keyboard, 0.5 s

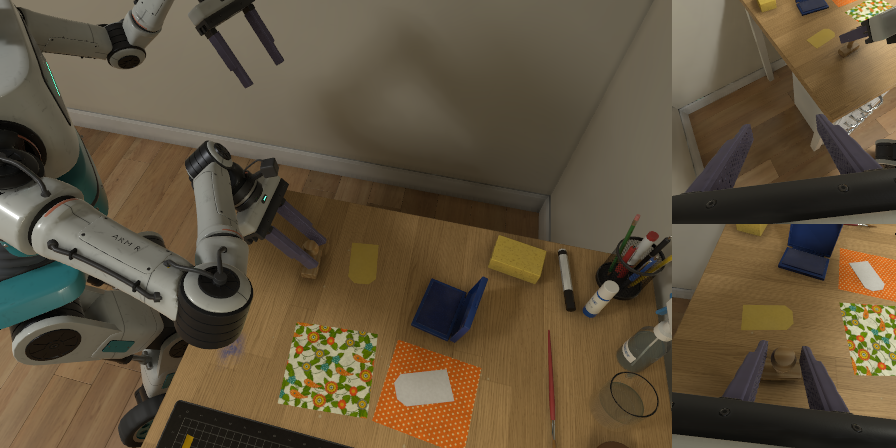R -47 788 527, 65 73 -19, -27 0 -96, 44. L -160 641 890, 52 76 -39, -60 0 -80, 87. Camera 846, 0 80 60, 100 1 0

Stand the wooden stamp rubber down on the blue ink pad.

R> x6
